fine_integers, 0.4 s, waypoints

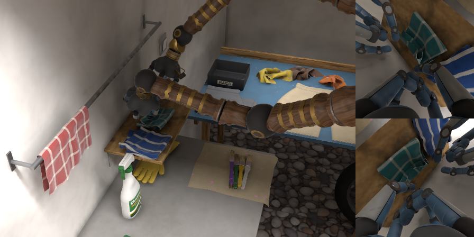R 885 -230 1187, 32 46 -83, 93 0 36, 23, tips 0 -10 175, -26 0 110, 0 32 179, 17 0 141. L 891 -112 1190, 31 -47 -83, -93 0 -36, 22, tips 0 10 175, -27 0 110, 0 -32 179, 14 0 140. Base. Camera 279 1205 2206, 26 -76 -59, -95 -32 -1
88538,-23001,118659,-19699,-21638,-8912,2274,0,-1021,17530,-2571,4,10974,0,3213,17943,1718,7,14102,89093,-11249,118972,19668,-21587,8933,2197,0,968,17456,-2675,-15,11031,1,-3190,17868,1441,28,13967,0,0,0

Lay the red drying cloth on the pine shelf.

79644,-18482,126442,-20487,-22779,-10250,2243,0,-1011,17527,-2523,4,11298,0,3274,17957,2439,7,13058,79746,-1831,126389,20456,-22647,9890,2195,0,950,17447,-2620,-17,11428,1,-3212,17853,2072,24,12885,-1,-2,-1
